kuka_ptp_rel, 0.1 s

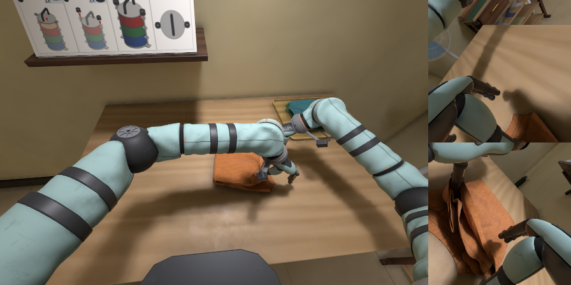R joints 38 56 -21 94 122 -89 -31, 499 -250 834, 2 9 -100, 16 98 10, 81, tips 12 -10 103, 18 86 105, 3 90 106. L joints 90 2 -76 73 100 -64 5, 374 -233 833, 2 10 -100, 15 98 10, 81, tips 12 11 103, 18 -88 105, 3 -90 105. Torso joints 198. Base. Head -5 42. Camera 170 -10 1311, 60 -6 -79, -9 -100 1

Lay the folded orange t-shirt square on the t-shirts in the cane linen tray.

R: PTP_REL {A1 0.68, A2 0.42, A3 -0.33, A4 0.43, A5 -0.11, A6 -0.33, A7 0.97}
L: PTP_REL {A1 -0.25, A2 0.67, A3 0.52, A4 1.08, A5 -0.46, A6 0.69, A7 0.06}
